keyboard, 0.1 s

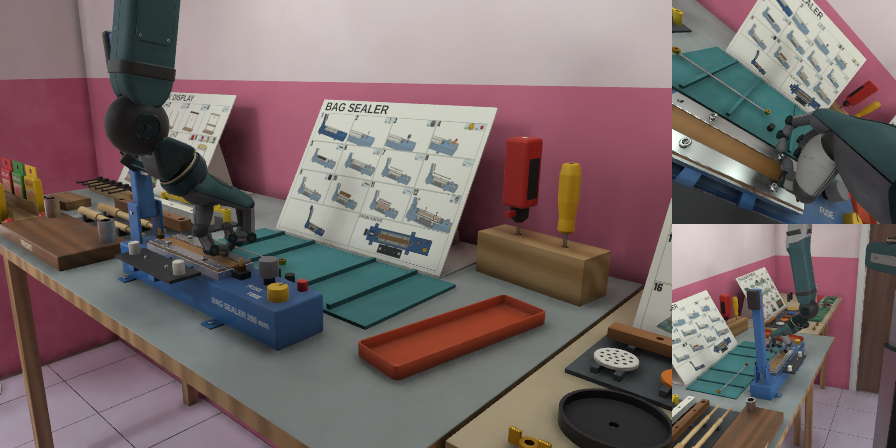R -160 270 816, 0 100 6, 82 -4 57, 0, tips 9 37 106, 26 54 108, 6 44 70. Base. Camera 1138, 0 26 96, 100 1 0

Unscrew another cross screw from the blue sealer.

> z2 thumb 3 -1 0 index -3 1 0
